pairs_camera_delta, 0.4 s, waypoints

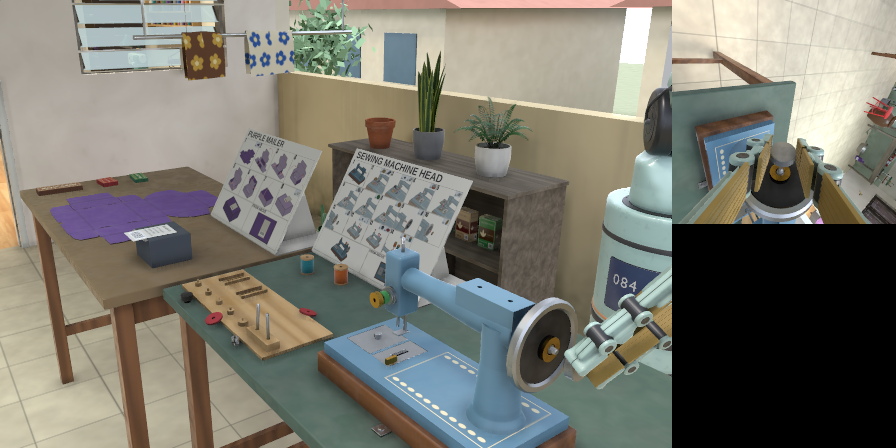R 312 162 741, -71 67 24, -64 -46 -61, 37. Base. Camera 610, -1 -95 -32

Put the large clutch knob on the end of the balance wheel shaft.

position x=-11 y=-5 z=+14 rotation rx=+0.4 ry=+0.0 rz=+0.4 grip=-12 | base forward=+0 left=+0 turn_left=+0.0
